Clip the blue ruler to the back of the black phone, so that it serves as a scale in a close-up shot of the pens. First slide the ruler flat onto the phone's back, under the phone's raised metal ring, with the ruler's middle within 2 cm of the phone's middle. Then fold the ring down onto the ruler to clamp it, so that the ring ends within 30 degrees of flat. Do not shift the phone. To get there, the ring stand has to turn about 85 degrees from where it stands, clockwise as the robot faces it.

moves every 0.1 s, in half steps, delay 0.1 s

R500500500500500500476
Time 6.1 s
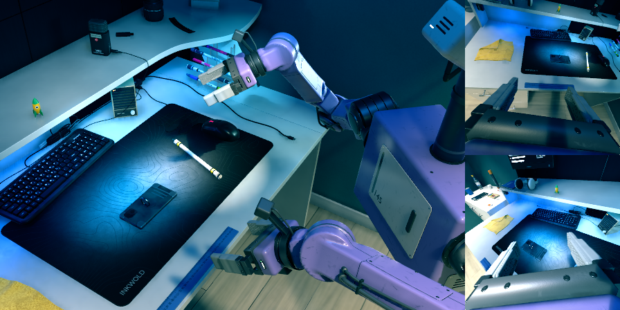C539 R485671527413546484482501598094e583707562 L506676405437557552563499578094e602632321

R500508486503496496500
R501522466505490493500e506478515
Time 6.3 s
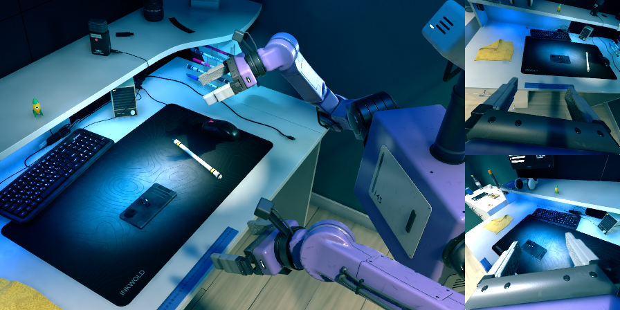C539 R485671527413546484482501598074e583707563 L506676405437557552563499578094e602632321

R499542437510482487500e510454528
R499558411513472482500e506428539
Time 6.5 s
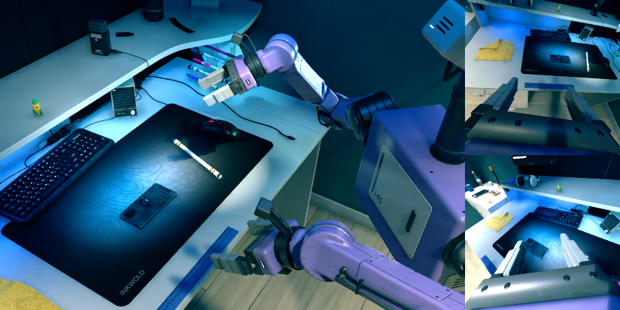C539 R485673524414548482480500598070e583706563 L506676405437557552563499578094e602632321

R500570391515466478500e488416539
R501578381516464474500e467414534
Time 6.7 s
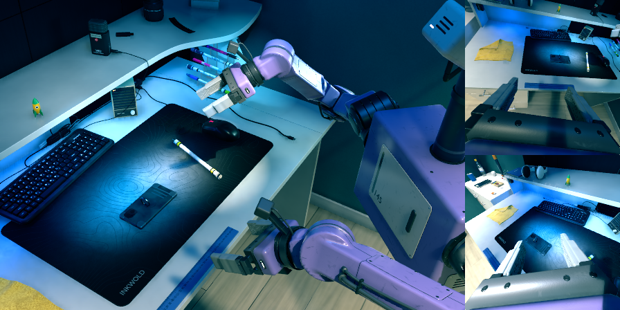C539 R485677517418553478472497596070e584701566 L506676405437557552563499578094e602632321

R503582379518462474500
R503584379518462474486
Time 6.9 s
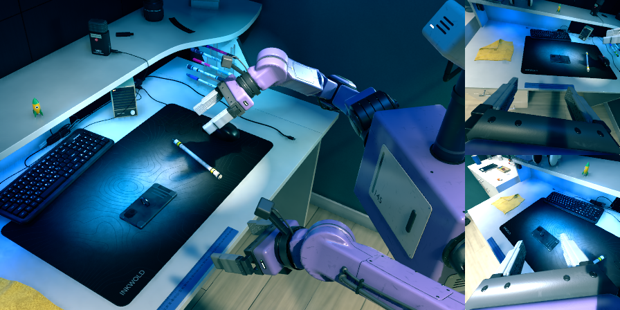C539 R485684507425560473462495592070e582694569 L506676405437557552563499578094e602632321

R507586382518462474500
R511590384518462474500
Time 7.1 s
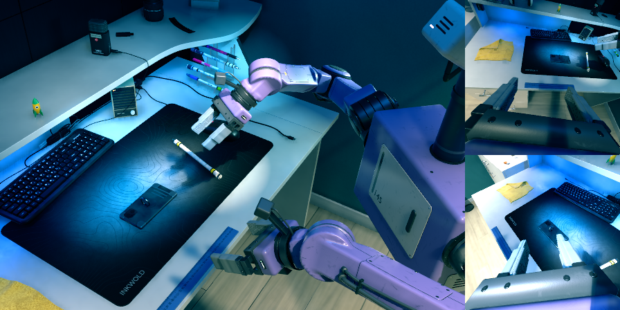C539 R485690497432567469452493588056e577687571 L506676405437557552563499578094e602632321

R514592389518462474500
R518596391518462474500e406348466
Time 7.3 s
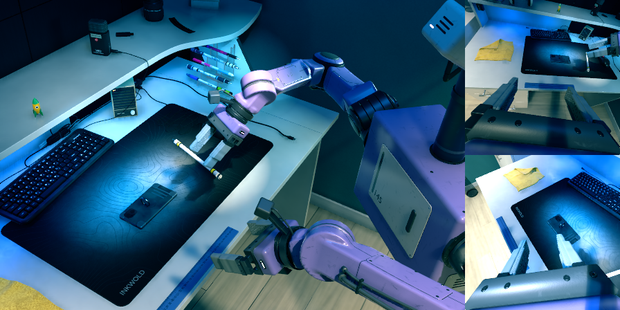C539 R486698488441573465443493582056e571677572 L506676405437557552563499578094e602632321

R523600396516464474500e399360443
R527604397516464474500e394386426
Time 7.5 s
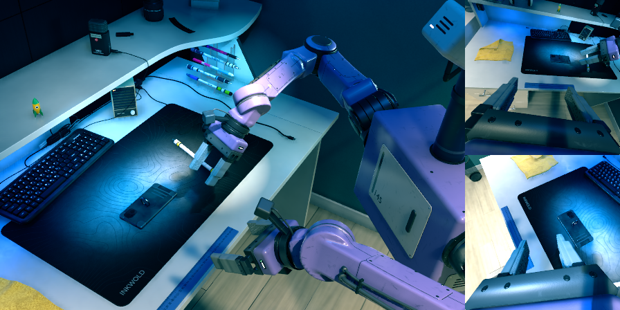C539 R487705480450579464434493575056e564664570 L506676405437557552563499578094e602632321

R531604399516464474500
R532604404516464476500
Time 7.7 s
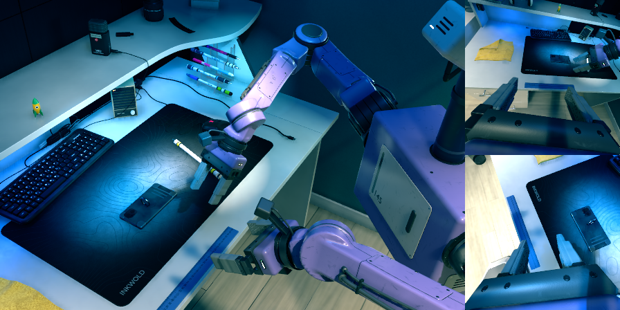C539 R489714471459584464427494568056e555654564 L506676405437557552563499578094e602632321

R530594415513468478500
R526578431511472483500
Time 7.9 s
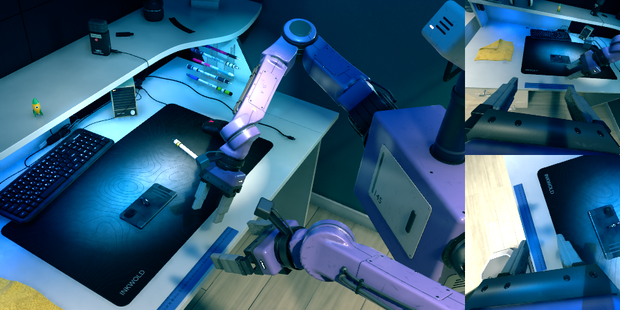C539 R491722464469588464421497561056e546648557 L506676405437557552563499578094e602632321

R517552452506480489500
R510528473
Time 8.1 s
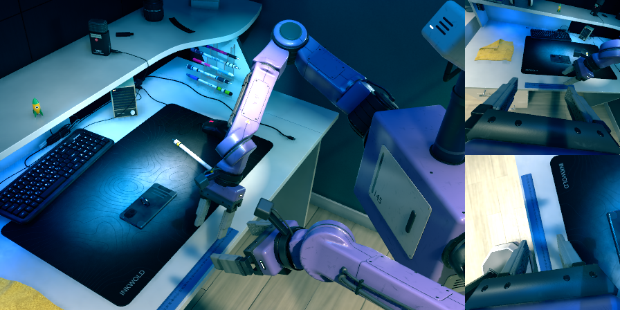C539 R493728458476591465416499554056e539646549 L506676405437557552563499578094e602632321

hold
hold
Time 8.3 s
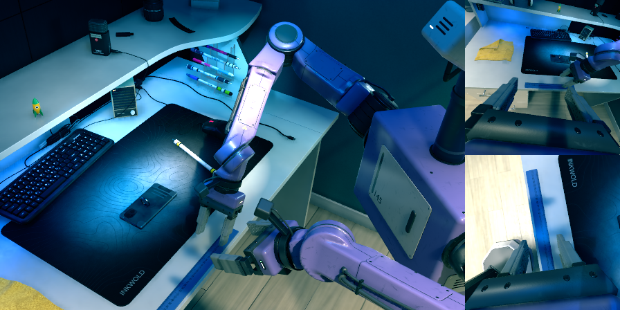C539 R494731456479591465415500552056e536645546 L506676405437557552563499578094e602632321

R500500498500500500500
hold
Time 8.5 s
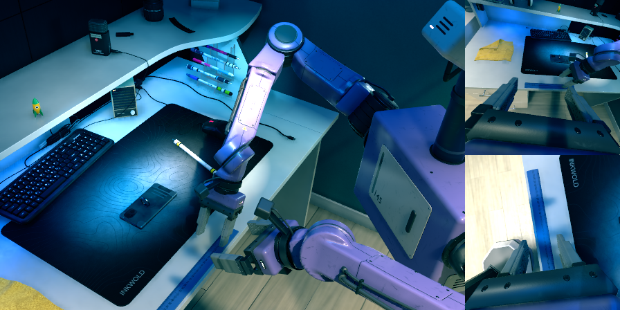C539 R494731456479591465414500552056e536646546 L506676405437557552563499578094e602632321

R500500500
R500504500500500500485
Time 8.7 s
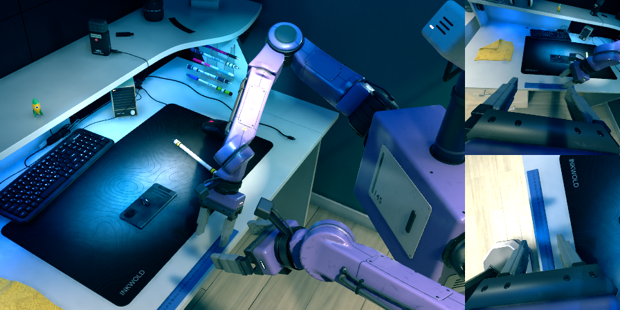C539 R494731456479591465414500552056e536645545 L506676405437557552563499578094e602632321

R498520500
R496538497
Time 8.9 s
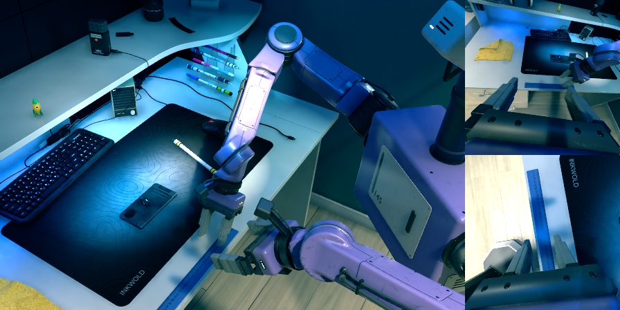C539 R494731456479591465414500552041e536646545 L506676405437557552563499578094e602632321

R497556495
R497564495
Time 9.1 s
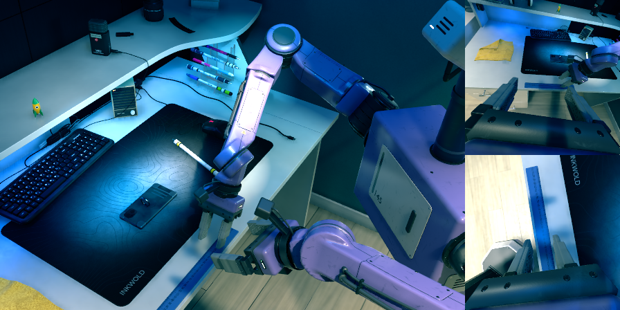C539 R494734456479591465414500552041e535646545 L506676405437557552563499578094e602632321

R499558496
R500548498
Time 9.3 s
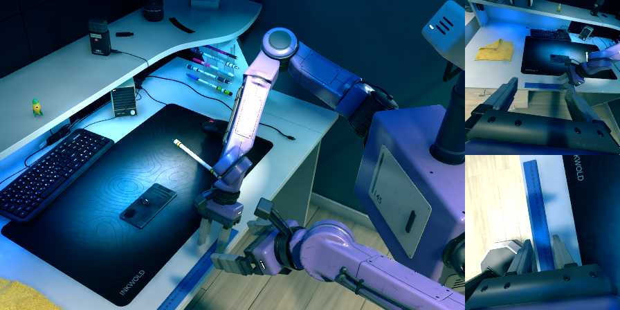C539 R494740455479591465414500552041e533648543 L506676405437557552563499578094e602632321

R500538500
R500530500
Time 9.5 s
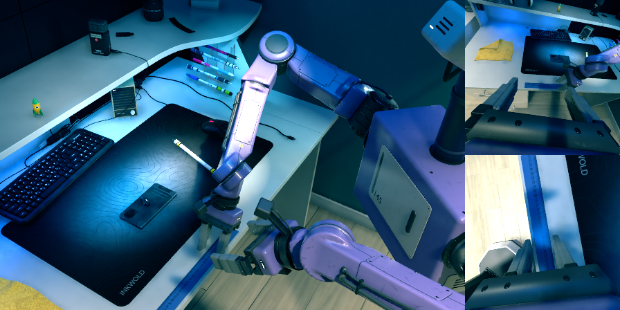C539 R494743455479591465414500552041e531650542 L506676405437557552563499578094e602632321

hold
R500510500500500500496
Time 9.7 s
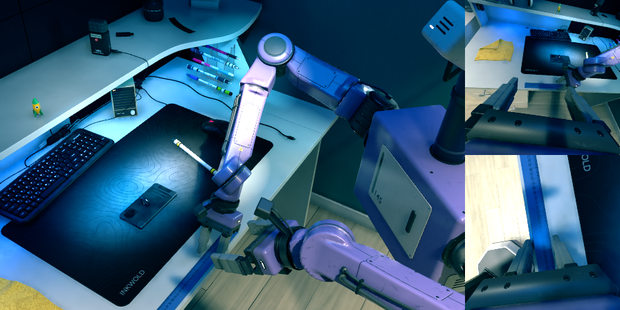C539 R494745455479591465414500551041e530651541 L506676405437557552563499578094e602632321

hold
R498510502502502500462
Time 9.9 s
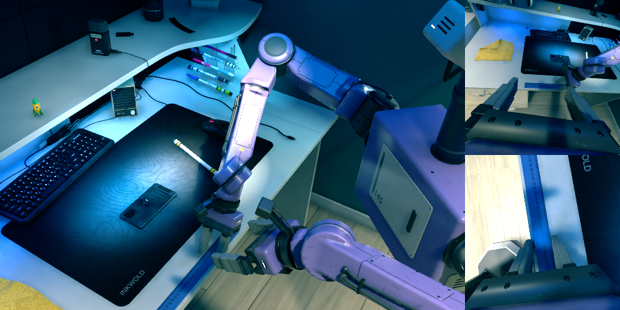C539 R494745455479591465414500551037e530651541 L506676405437557552563499578094e602632321

R498510502
hold
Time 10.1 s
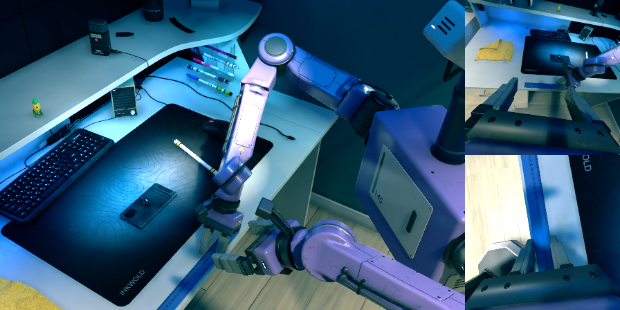C539 R494745455479591465414500552033e530651541 L506676405437557552563499578094e602632321

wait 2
R497492504
R495472507500506500500
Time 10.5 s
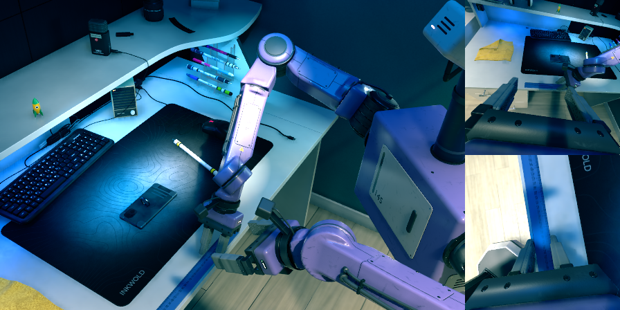C539 R494745455479591465414500552033e530651541 L506676405437557552563499578094e602632321

R491450519500516500500
R487434531500528500500
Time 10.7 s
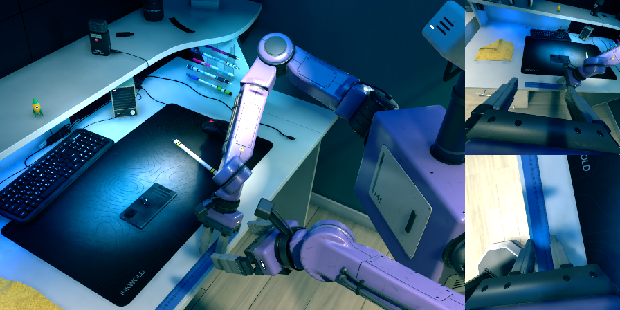C539 R493745455478591465415500553033e531650541 L506676405437557552563499578094e602632321

R484432542500538500500
R479438547500544500500
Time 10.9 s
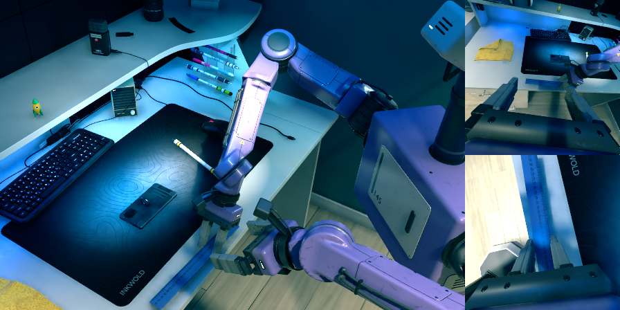C539 R493740457476591467418500558033e533648544 L505676405437557552563499578094e602632321

R474448551500546500500
R472460551500548498500
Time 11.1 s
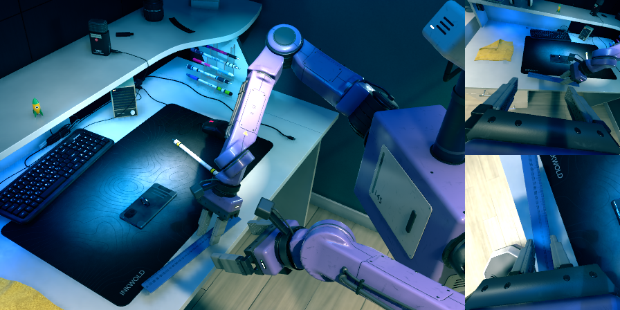C539 R491734461472591470426500567033e536647547 L506676405437557552563499578094e602632321

R470472550500548500500
R468482550500548500500
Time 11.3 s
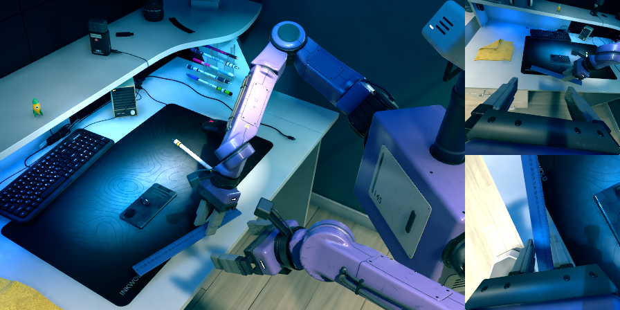C539 R489731465469591473435500576033e539646549 L506676405437557552563499577094e602632321

R467492550502548500500
R465496549502548500500
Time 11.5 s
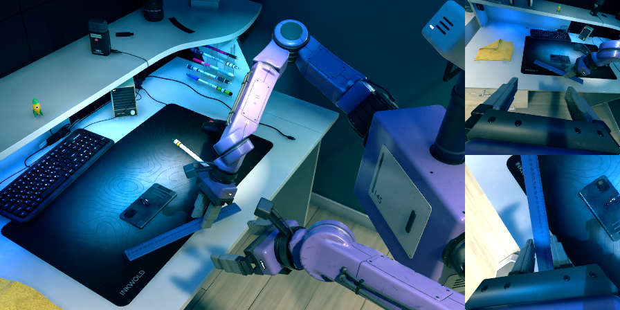C539 R487729469466591478446500584033e540646551 L506676405437557552563499578094e602632321

R465498547500548500500
R467498548500548500500
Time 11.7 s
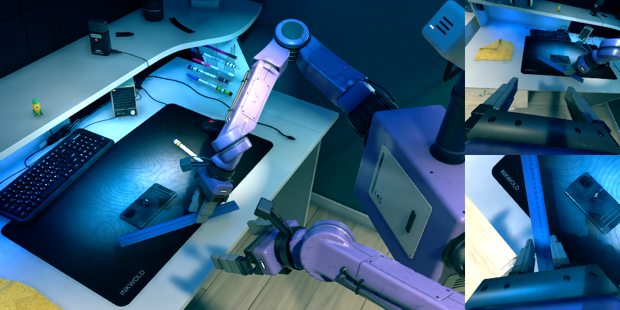C539 R484728473463591483458500591033e541646551 L506676405437557552563499578094e602632321

R469500548500548500500
R469500548502548500500
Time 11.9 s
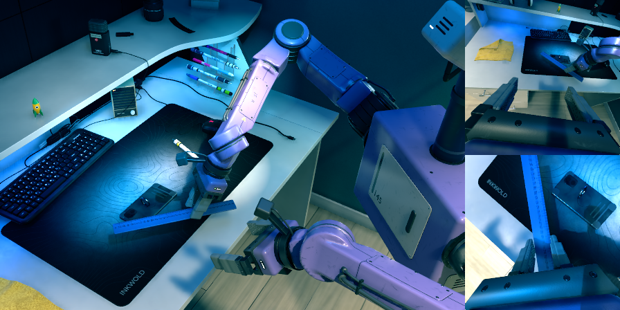C539 R481728477461591488470500596033e541646551 L506676405437557552563499578094e602632321

R469500548502548500500
R469500548500548500500
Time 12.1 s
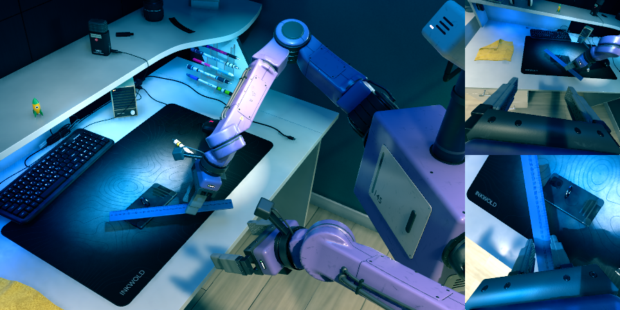C539 R478728481460591493484500599033e541646551 L506676405437557552563499578094e602632321

R469500548500548500500
R469500548500548500500
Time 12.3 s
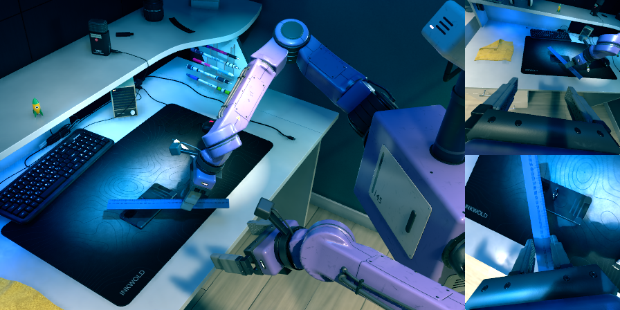C539 R476728485460591499497500600033e540645551 L506676405437557552563499578094e602632321

R469504548502548502500
R467510550502548502500
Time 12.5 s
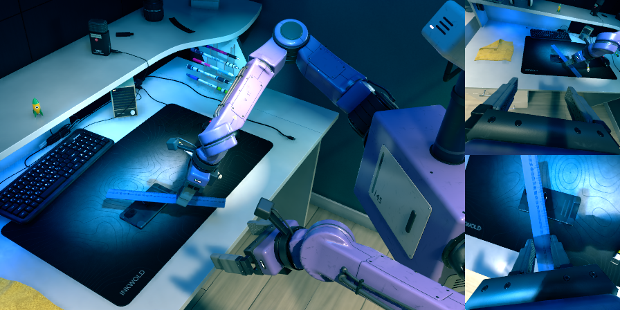C539 R473728489460592504510500599033e540645550 L506676405437557552563499578094e602632321

R465524547502546500500
R465540545500546500500
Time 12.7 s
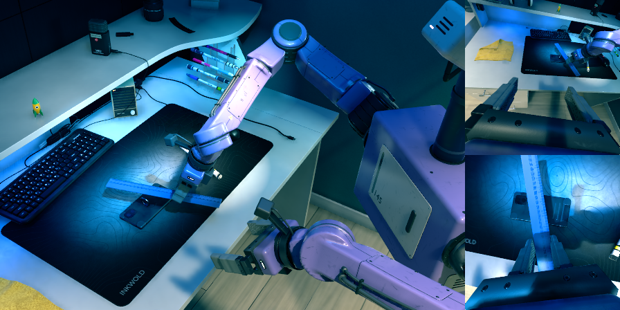C539 R471729493460591510524500597033e539645549 L506676405437557552563499578094e602632321

R468546540500538500500
R475542531500530500500
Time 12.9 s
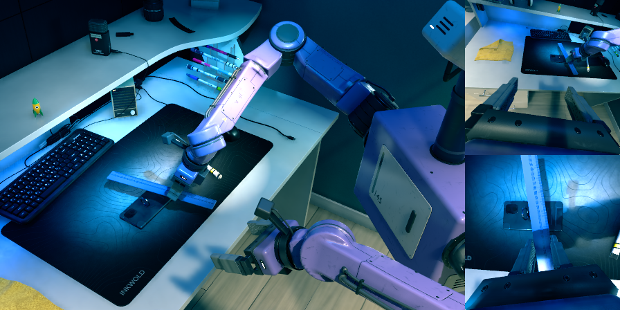C539 R468732497462591515536500593033e537646547 L506676405437557552563499578094e602632321

R483528518500518502500
R493514509
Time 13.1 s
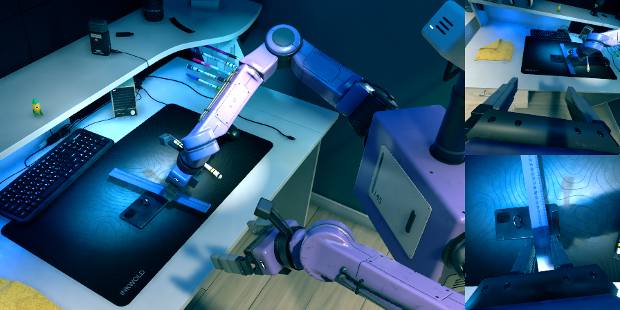C539 R465736500464591518545500589033e535648546 L506676405437557552563499578094e602632321

hold
hold
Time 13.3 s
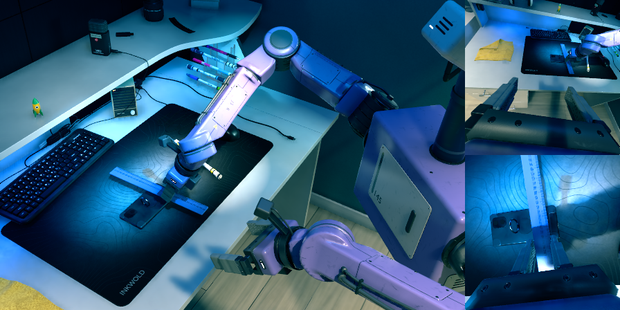C539 R464737501464591520548500588033e534648545 L506676405437557552563499578094e602632321

hold
R497510495500502500500
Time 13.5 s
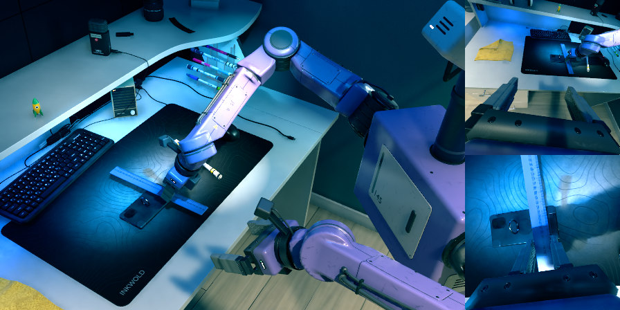C539 R464737501464591520549500587033e534648545 L506676405437557552563499578094e602632321

R494518489
R490524482500504500500
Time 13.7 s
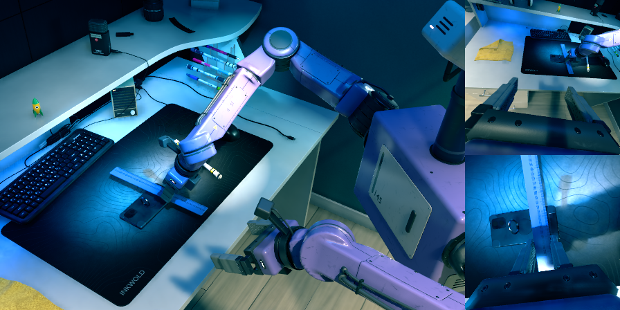C539 R464738501464591520549500587033e534648545 L506676405437557552563499578094e602632321

R489524480
R489518480
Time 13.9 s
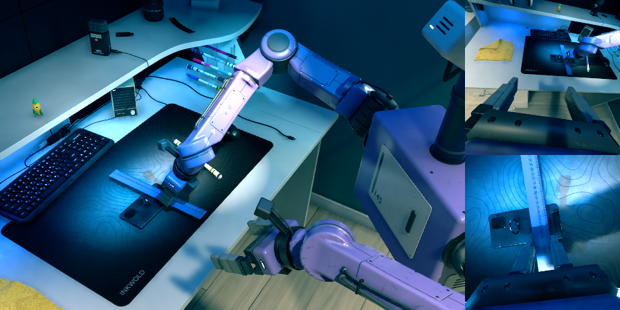C539 R463740499464591520550500587033e532649543 L506676405437557552563499578094e602632321

R489510480
R489504480
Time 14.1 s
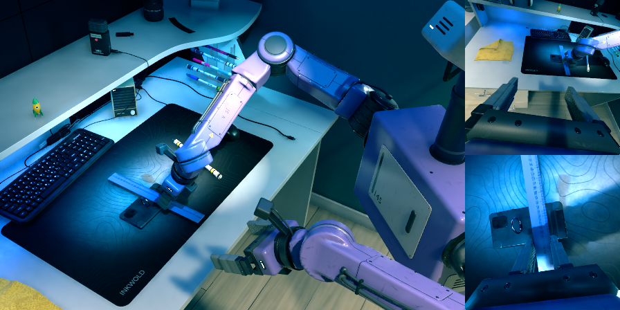C539 R462742498465591521550500586033e531650541 L506676405437557552563499578094e602632321

R490502482
R492502487
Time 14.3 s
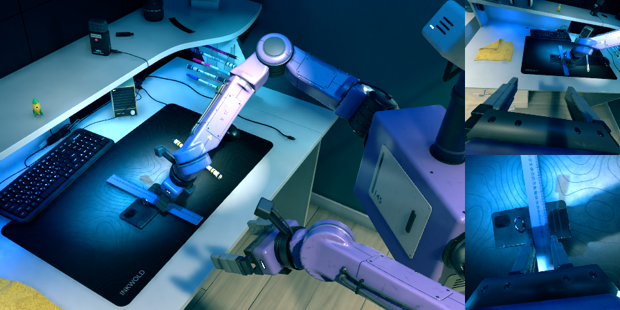C539 R462742496465591521550500586033e530650539 L506676405437557552563499578094e602632321

hold
hold
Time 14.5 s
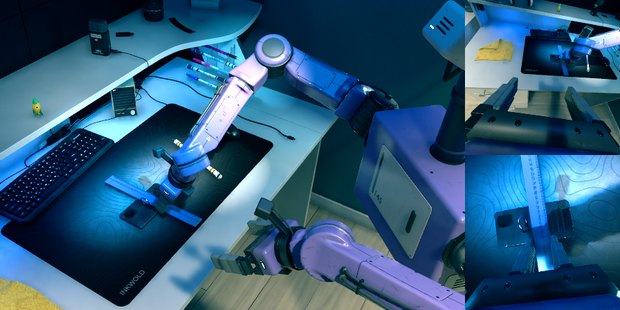C539 R461742495464591521550500586033e529650538 L506676405437557552563499578094e602632321

hold
R500502500500500500511
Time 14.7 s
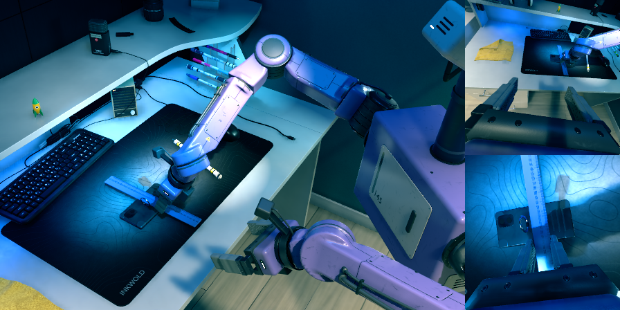C539 R461742495464591521550500586033e529650538 L506676405437557552563499578094e602632321

hold
R498496500
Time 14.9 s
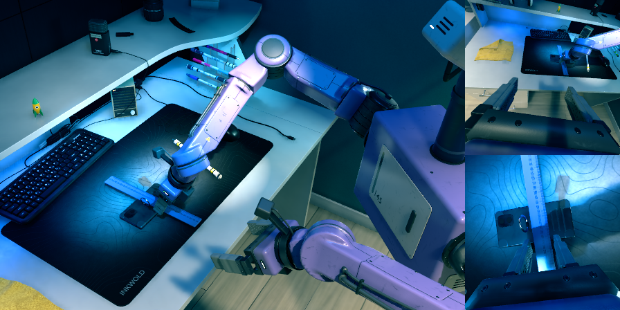C539 R461742495464591521550500586044e529650538 L506676405437557552563499578094e602632321

R496476499504492499500
R492452499508484497500
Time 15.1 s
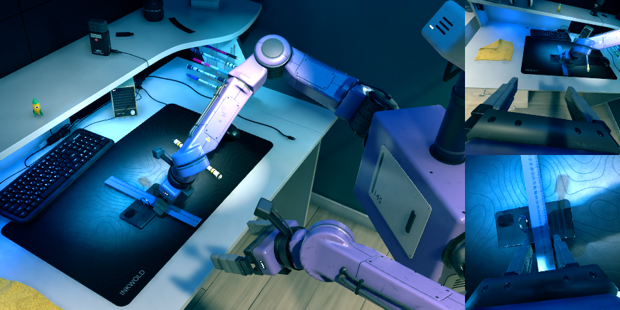C539 R461742495464591521550500586044e529650538 L506676405437557552563499578094e602632321

R482436497513472494500
R468432495517464494460
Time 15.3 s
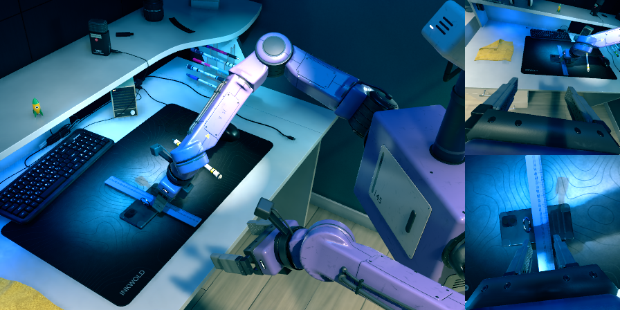C539 R460738495464591521546497589044e529649538 L506676405437557552563499578094e602632321

R454452495519458493460
R444476494521456493465
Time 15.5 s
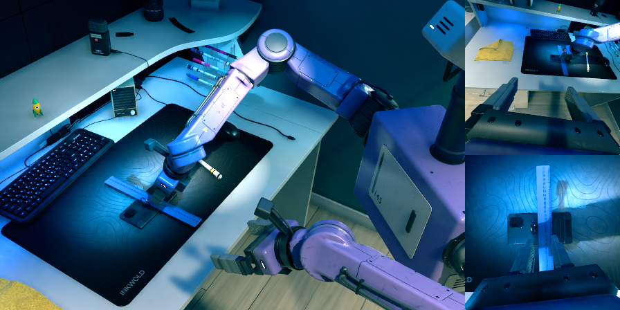C539 R457733494464591522536492593020e530646537 L506676405437557552563499578094e602632321

R439494491521456493500
R441502491519460495500
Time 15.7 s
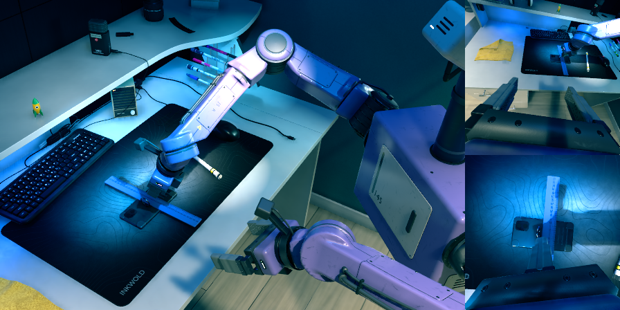C539 R453731494463590523524486596000e529645534 L506676405437557552563499578094e602632321

R454510493515468496500
R470516496510478497500
